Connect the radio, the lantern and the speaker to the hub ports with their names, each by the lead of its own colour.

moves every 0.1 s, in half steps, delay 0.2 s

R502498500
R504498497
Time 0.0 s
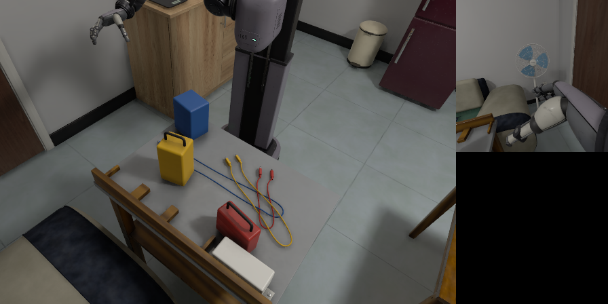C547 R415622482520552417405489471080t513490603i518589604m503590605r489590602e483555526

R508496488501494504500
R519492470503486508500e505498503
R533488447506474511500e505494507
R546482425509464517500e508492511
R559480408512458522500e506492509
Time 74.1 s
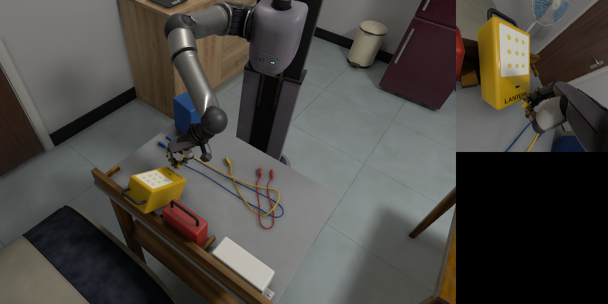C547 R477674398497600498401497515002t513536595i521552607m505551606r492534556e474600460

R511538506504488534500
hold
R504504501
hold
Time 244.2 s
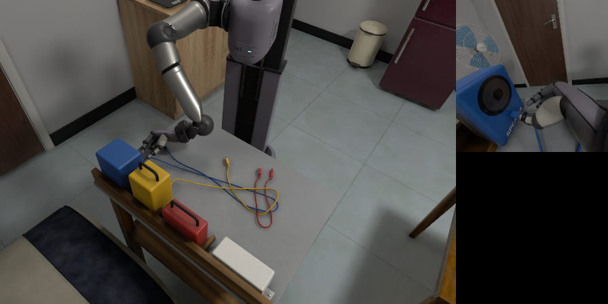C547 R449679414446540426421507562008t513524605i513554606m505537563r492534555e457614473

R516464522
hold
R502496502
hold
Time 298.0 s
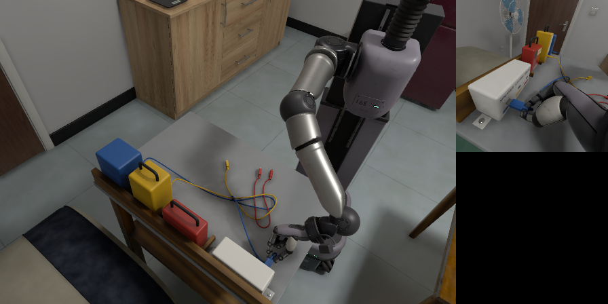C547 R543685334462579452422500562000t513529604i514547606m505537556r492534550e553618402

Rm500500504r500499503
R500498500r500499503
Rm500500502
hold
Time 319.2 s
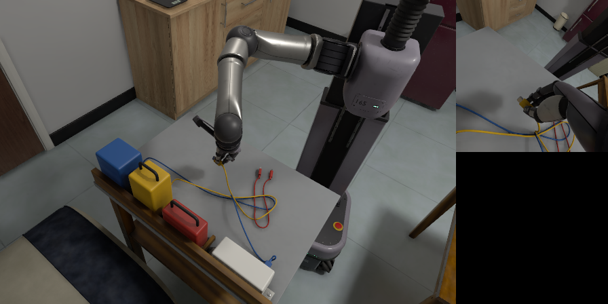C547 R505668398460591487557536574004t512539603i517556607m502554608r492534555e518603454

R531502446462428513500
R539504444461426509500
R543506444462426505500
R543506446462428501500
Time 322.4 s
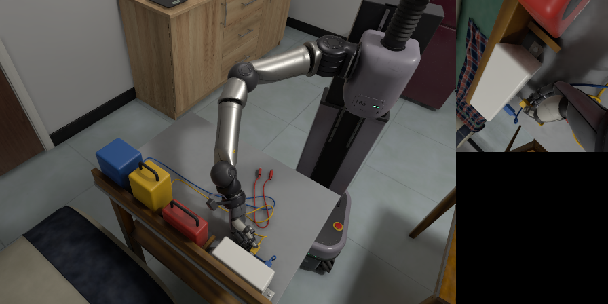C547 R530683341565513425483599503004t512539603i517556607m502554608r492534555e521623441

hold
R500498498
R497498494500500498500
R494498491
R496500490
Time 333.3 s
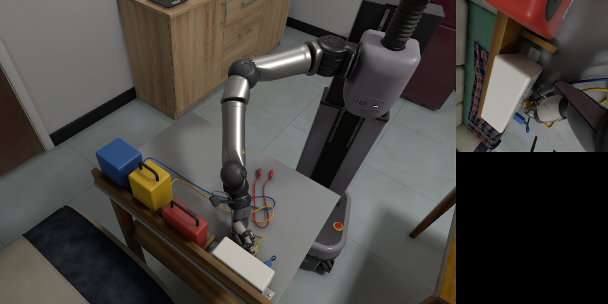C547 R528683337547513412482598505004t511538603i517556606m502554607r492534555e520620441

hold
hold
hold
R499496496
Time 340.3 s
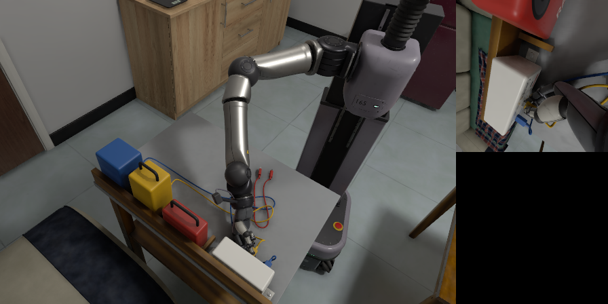C547 R528684336540510409481598503004t510538603i517556606m502554607r492534555e520619440

R502496498498498498500
R502496498495498497500
hold
R502496498498498500500
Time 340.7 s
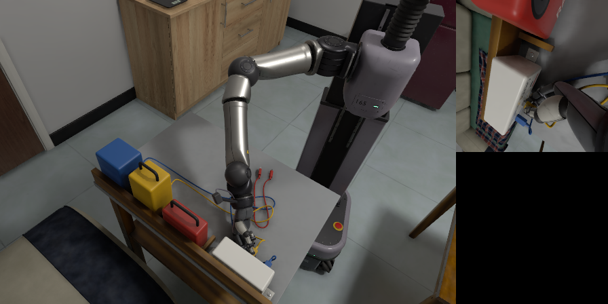C547 R528684336540510409481598502004t510538603i517556606m502554607r492534555e520619441

R502496498501498504500
R501496496503498506500
R501496496503498506500
hold
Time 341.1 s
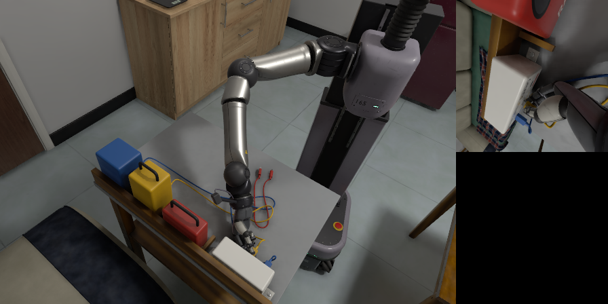C547 R528684336541509409482598501004t511538603i517556606m502554607r492534555e520620441

hold
R499496496500500500500
R499498494498500498500
hold
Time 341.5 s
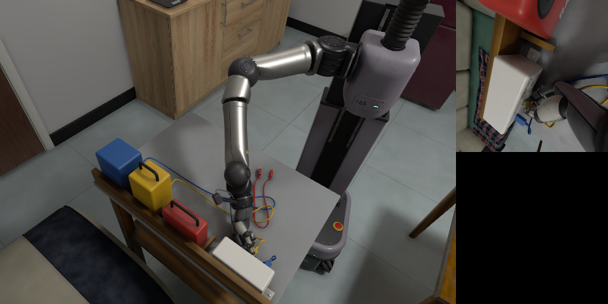C547 R528684336542511410480598502004t511538603i517556606m502554607r492534555e520619440

hold
hold
R501496496
hold
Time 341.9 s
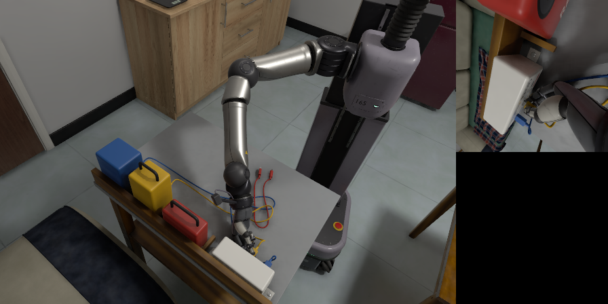C547 R528684336542510410481598502004t510538603i517556606m502554607r492534555e520620441

hold
hold
R502496498
R502498500
hold
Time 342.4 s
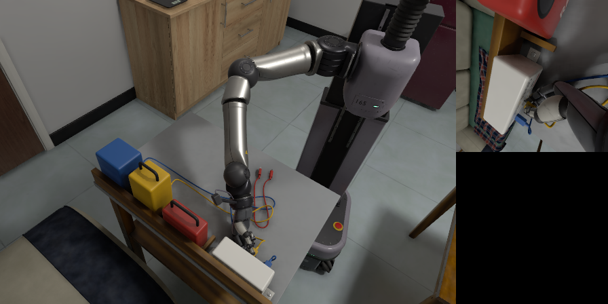C547 R528684336542510410481598502004t510538603i517556606m502554608r492534555e520620441

hold
Rt499492501i500504500m500505500
Rt498482501i500507500m499509500
Rt499482500i500509500m499510500
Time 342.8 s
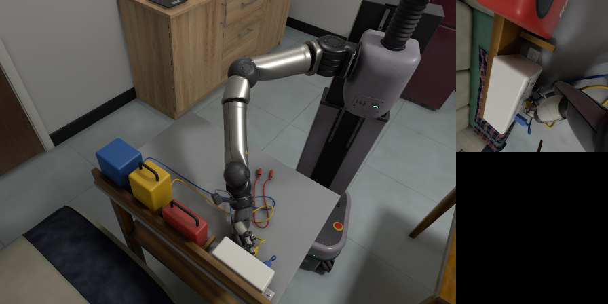C547 R528684336542510410481598502004t511538603i517556606m502554608r492534555e520620441

Rt498483500i500506500
Rt499494501m500505501
Rt499500501i501499501m500502501
Ri501496501m500499501
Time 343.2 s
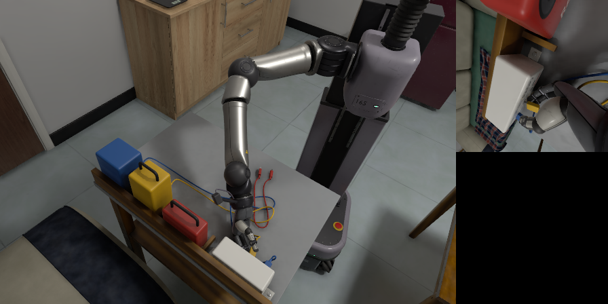C547 R528683336542509410481598501031t509518604i516563606m501561607r492534555e520620441

Rt500503500i501493501m500495501
Ri501492500m500494500
Ri501493499m500494499
Ri500498499m500498499
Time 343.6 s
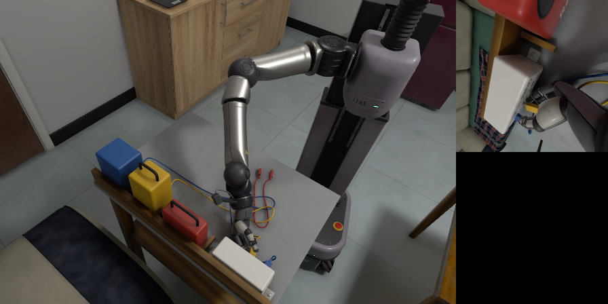C547 R528684336542510410481598502025t508520605i517558607m502558609r492534555e520620441

Ri500507499m500502499
Ri499507500m500504500
Ri499508499
Ri498508499
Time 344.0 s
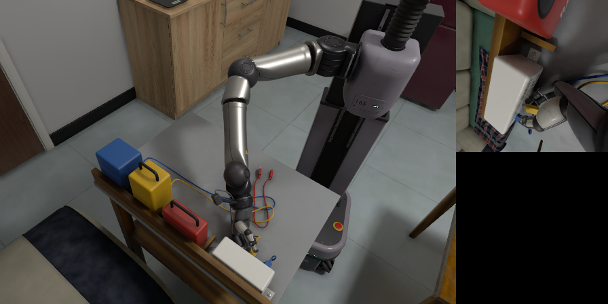C547 R528684336542510410481598501023t508521604i517557606m502556608r492534555e520620441

Ri500503500m500502500
Ri501498501m500503500
Rt502508500i501495501m500504500
Rt504519498
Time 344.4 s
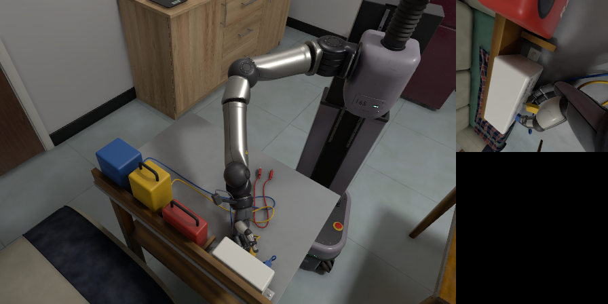C547 R528684336542510410481598502027t508521604i516565606m502558608r492534555e520620441

Ri500494500m500504500
Ri500496500
Ri500499500m500503500
Rt500502499i500502500m500502501
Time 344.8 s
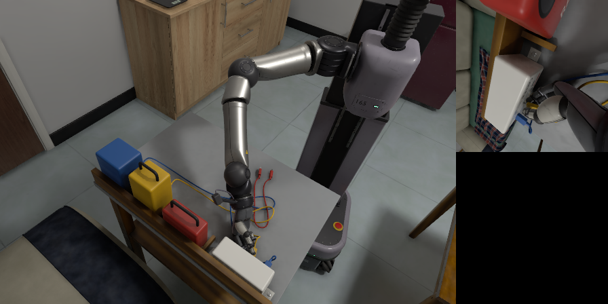C547 R528683336542510410481598502008t512538603i517558606m502559607r492534555e520620441

Rt501503498i501503500
Rt501503497i501503500m499501501
Rm499500500
Rm499499500
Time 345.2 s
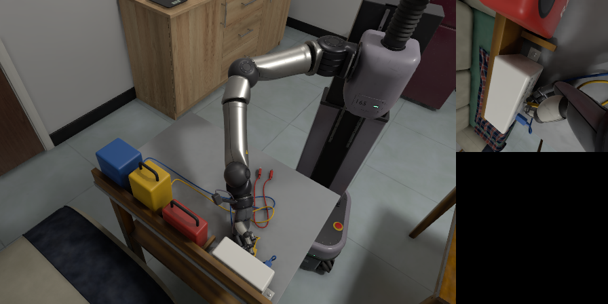C547 R528683336542510410481598502006t512541602i517560607m502559608r492534555e520620441

Rt500499500i500501500m500498499
Rt500499502i500499500
Rt500499502i500498500m501499498
Rt500499502i499497500m501500498
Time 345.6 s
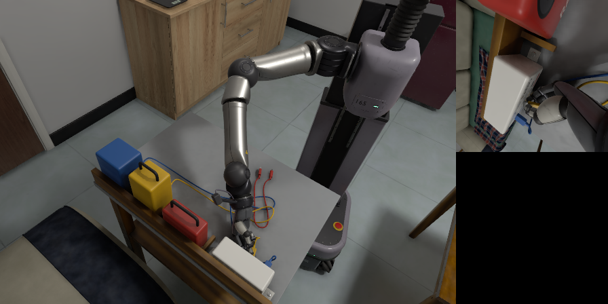C547 R528684336542510410481598502006t513541600i517561606m501557608r492534555e520620441

Ri499496500m502502499
Ri500499500m501504501
Rt501502500i501501500m501506502
Rt501503499i501502500m500507503
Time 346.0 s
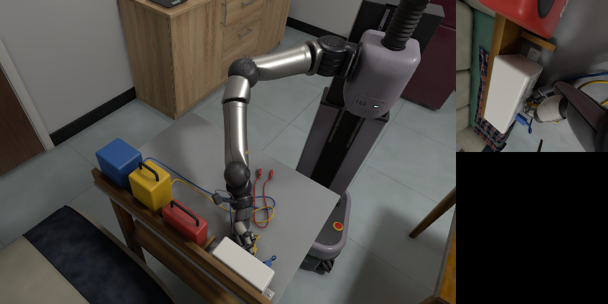C547 R528683336542510410481598502006t512538603i516558607m502557606r492534555e520620441

Rt501504498i501502500m498506503
Rt500502498i500502500m497504502
Rt499500499m497500500
Rt499498499i500501499m498496497
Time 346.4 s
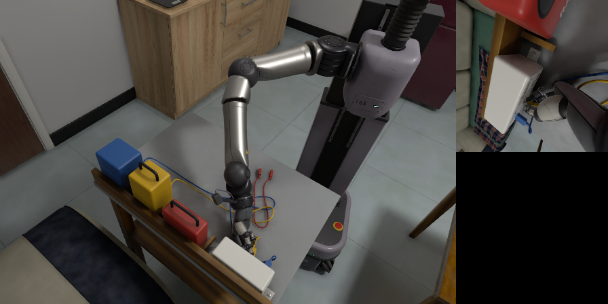C547 R528683336542510410481598502007t513541602i517560607m502562610r492534555e520620441

Rt499498500i500499499
Ri500498500m501497497
Rt499500501m502499498
Ri500496501m503501499
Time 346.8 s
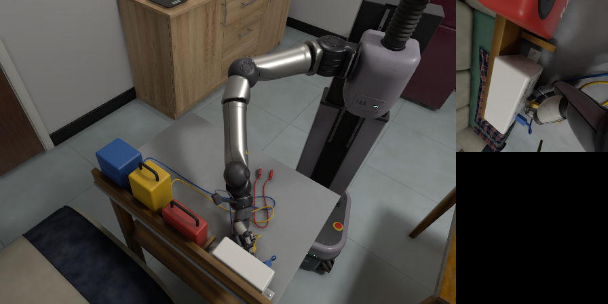C547 R528684336542510410480598502006t512540601i517560606m500557607r492534555e520620441

Ri500499500m504503501
Rt500502500i500501500m504506503
Rt501503499m502505503
Rt501503499m499505503
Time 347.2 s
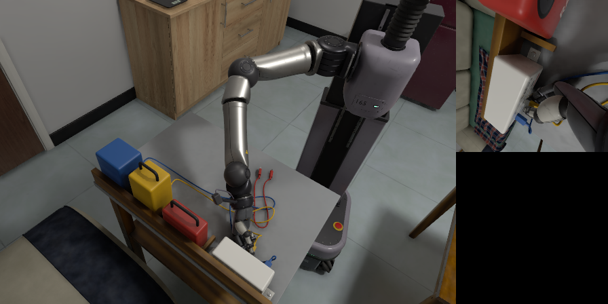C547 R528684336542510410481598502006t512539602i517558606m504557607r492534555e520620441

Rt500501499m495503501
Rt500499500m495500500
Rt499499500m496497498
Rm497497497
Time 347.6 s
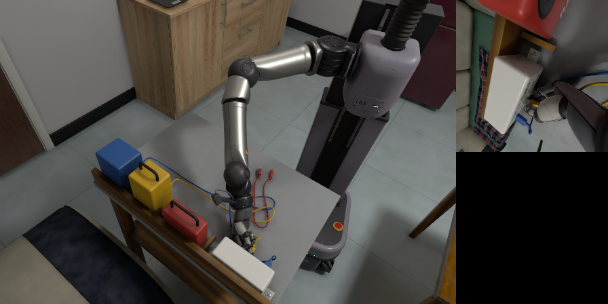C547 R528684336542510410481598502006t512541602i517559606m502561610r492534555e520620441

hold
Rm501499497
Rm503502499
Rm504505501
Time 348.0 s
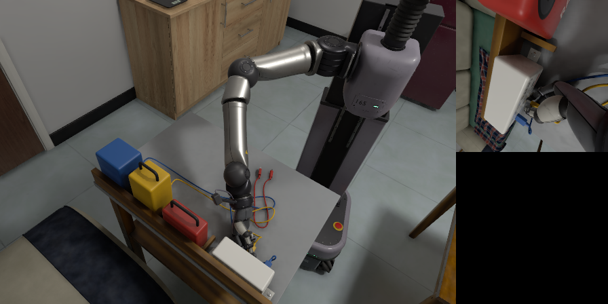C547 R528684336542510410480598502005t512540602i517559606m499556606r492534555e520620441

Rm504508503
Rm504507503
Rm502506503
Rm499505502
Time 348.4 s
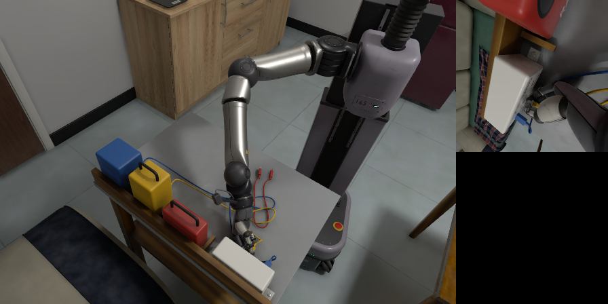C547 R528683336542510410481598502006t512540602i517559606m504558607r492534555e520620441

Rm495503501
R504500501m495499500
R509498505503498504500m496496498
R516498507505498507500m497495497
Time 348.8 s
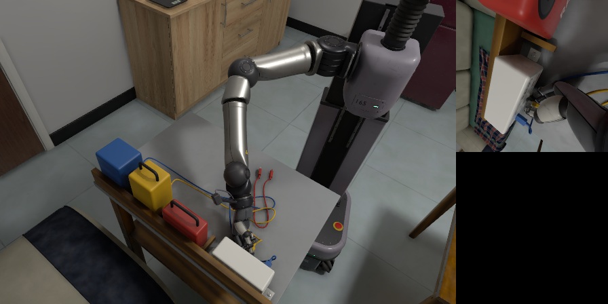C547 R528683336542510410481598502007t512540602i517559606m502561609r492534555e520620441

R522494510508496513500m499497497
R527492514511496514500m501499498
R527492516511496516500m503501500
R523492516511496516500m502502501
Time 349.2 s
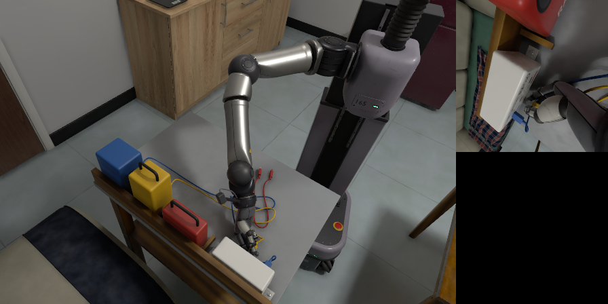C547 R531684337543515411476597505005t512540602i517559606m499556606r492534555e520616440

R523494514513496518500m501502502
R524494512514496520500
R528494509514496522500
R528496509514496524500
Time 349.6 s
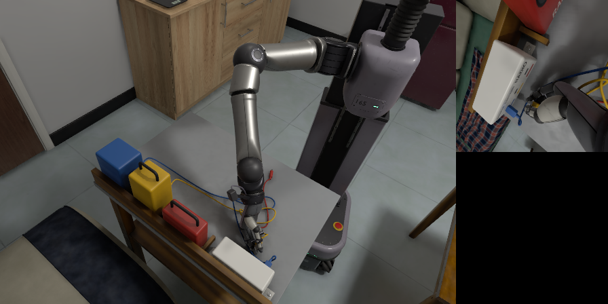C547 R534683340543525413467594510006t512540602i517559606m501558607r492534555e523605435

R528496507516496524500
R528496507516496524500
R527496505516494524500
R527496505514494524500
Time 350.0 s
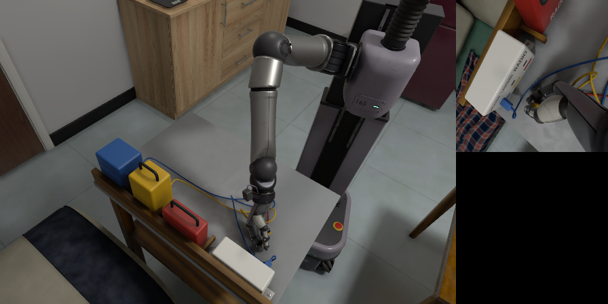C547 R539683342541538417454587517006t512540602i517559606m501558608r492534555e534591424

R525496504512496520500
R521498504509496517500
hold
hold
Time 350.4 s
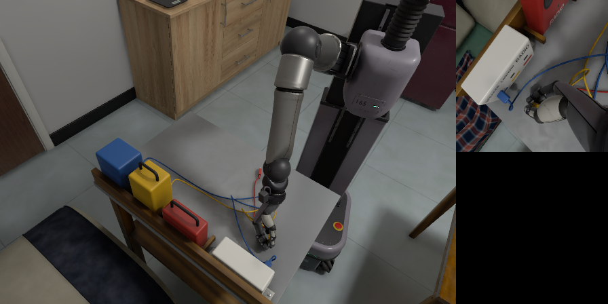C547 R543683343538549422443579522006t512540602i517559606m501558608r492534555e549583414

R502498502502500502500
hold
hold
hold
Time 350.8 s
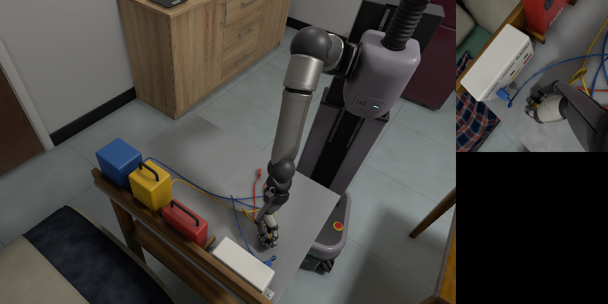C547 R544683343537552423440577523006t512540602i517559606m501558608r492534555e553581412

R502498500t499493502i501505499m502506498
Rt497480502i501511499m502508498
Rt497479502i500512500m502509499
Rt498484501i500512500m501511500
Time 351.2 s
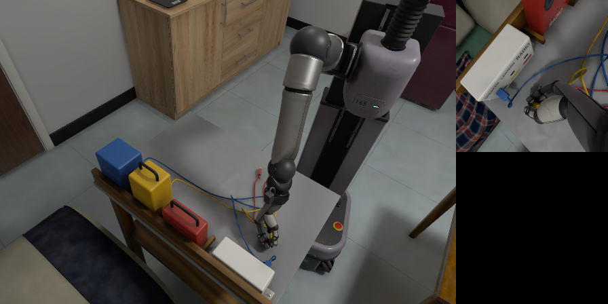C547 R544683343537552423440577524012t511537603i517562606m502561607r492534555e553581412

Rm500511499
hold
hold
hold
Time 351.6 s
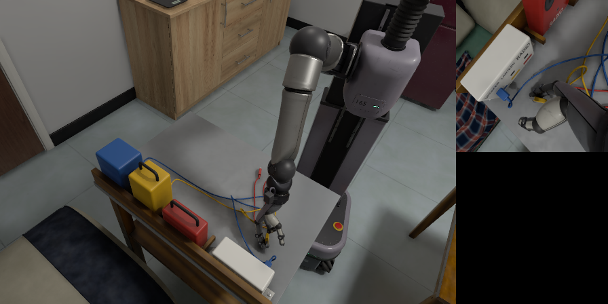C547 R544683343537552423440577524045t508518604i517576606m504575606r492534555e553581412

hold
hold
hold
hold
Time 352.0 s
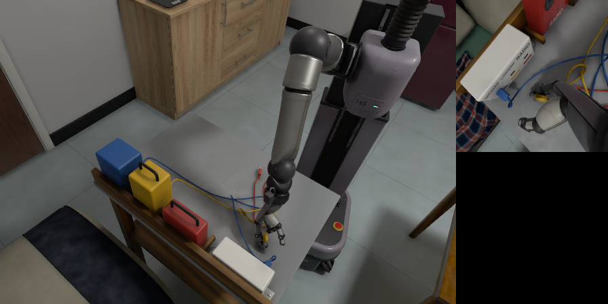C547 R544683343537552423440577524047t508517604i518576606m503577605r492534555e553581412

hold
R504498499503500506500
R506500497506500509500
R508500497511500516500
R508502497514500520500
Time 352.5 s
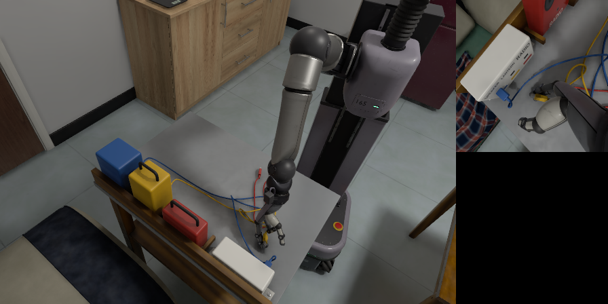C547 R544683343537553423440576524047t508517604i518576606m503577605r492534555e554581412

R510502496516500522500e558498474
R510502496516500522500
R509502494516500522500
R509502494516500522500
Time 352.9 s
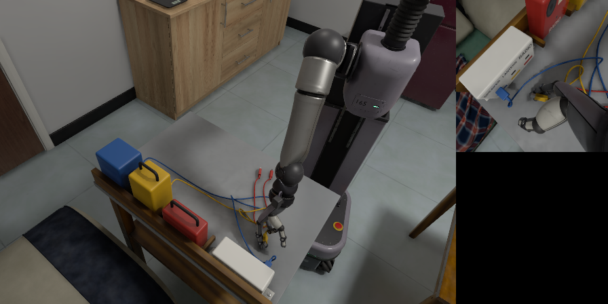C547 R544684342531561427433568529047t508517604i518576606m503577605r492534555e561580408

R509504494516502522500
R510504496516502522500
R508502497514500520500
R508500497511500516500
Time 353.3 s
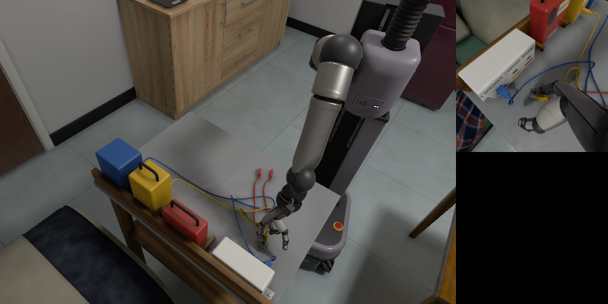C547 R546685341523571434425556535047t508517604i518576606m503577605r492534555e570581404

R506500497508500511500
R504500499
hold
hold
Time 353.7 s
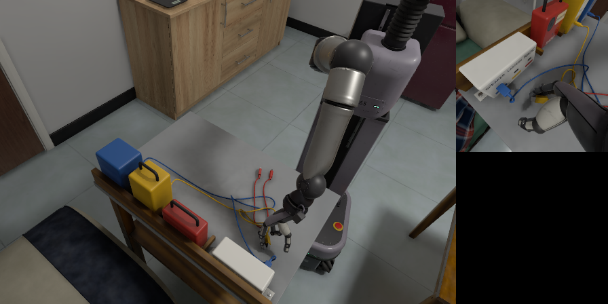C547 R546686341515578439420546539047t508517604i518576606m503577605r492534555e575583402

hold
hold
Re486500502
Re469498507
Re453500512
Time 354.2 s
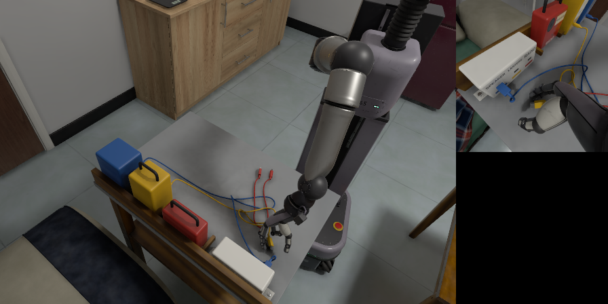C547 R546686341514578440420545539047t508517604i518576606m503577605r492534555e575583402

Re442502514
Re436506517
R500498502e432510520
R496498503e448510517
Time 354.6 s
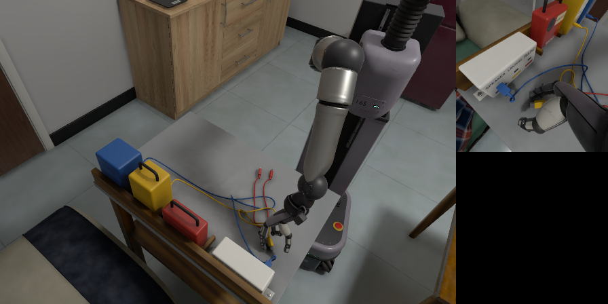C547 R546686341515579440420545539047t508517604i518576606m503577605r492534555e569583404

R494498503e468506512
R490498504
R489498504
R487494504
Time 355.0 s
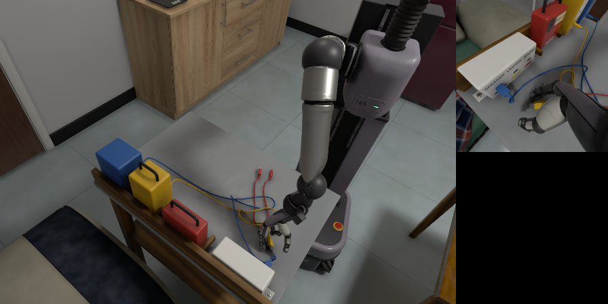C547 R546686341514578440420545539047t508517604i518576606m503577605r492534555e560585406

R487490506
R488480510
R490472514500498502500
R493464517499492508500
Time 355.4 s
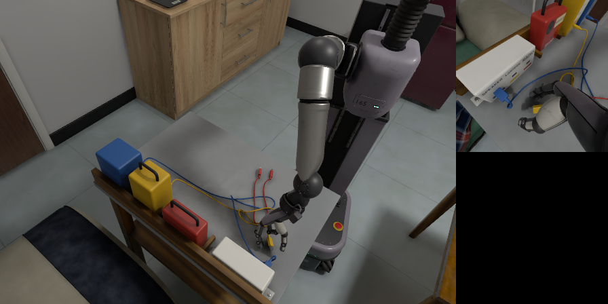C547 R543686342515578440420545539047t508517604i518576606m503577605r492534555e558584407

R498464521501484516500
R500468524500474524500
R505474528500468533500
R505482532498464537500
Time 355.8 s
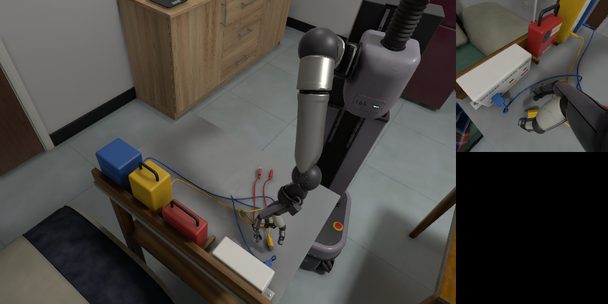C547 R542681344514579440417542536047t508517604i518576606m503577605r492534555e558580410

R506488533496462537500
R504496534494462538500
R504504532492460536500
R505510528490462534500
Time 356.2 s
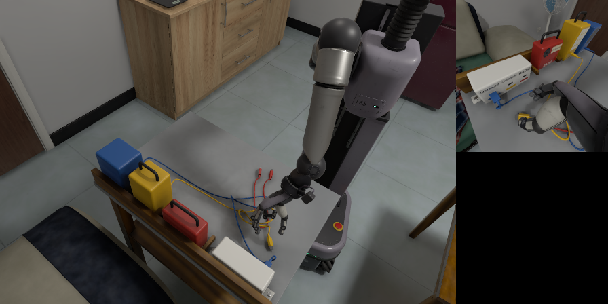C547 R542677349510581442405524518047t508517604i518576606m503577605r492534555e568574410

R508512523489466530500
R507508515491478520500
hold
R502500502498496502500
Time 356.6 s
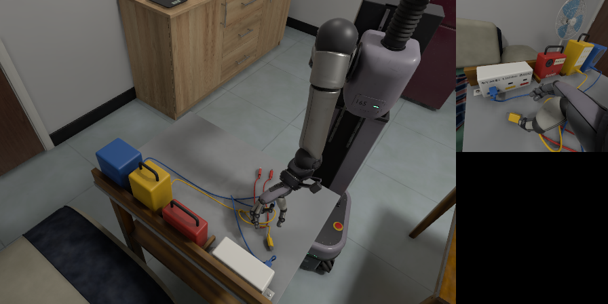C547 R542679354506580440400505496047t508517604i518576606m503577605r492534555e565575410

hold
hold
hold
Ri500501500m500499500
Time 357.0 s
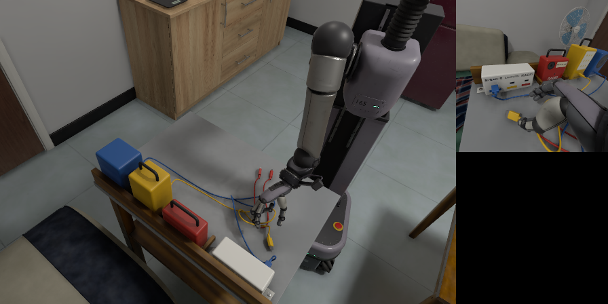C547 R543679355506579439400501490047t508517604i518576606m503577605r492534555e564577410

Rt501494501i499504500m500489498
Rt502485501i497508499m500471486
Rt503477500i496510499m501465470
Rt504479498i497508498m502476465
Rm501489477
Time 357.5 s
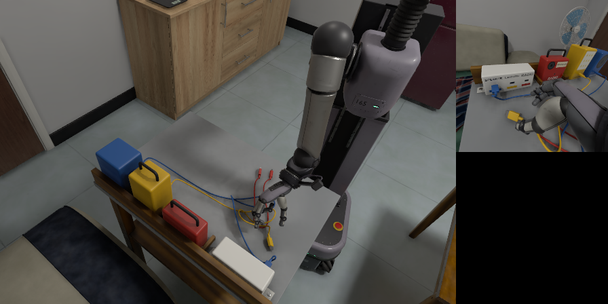C547 R543679355506579439400501491049t510507606i516583605m503554596r492534555e564577410

hold
Ri499501500m500498494
hold
hold
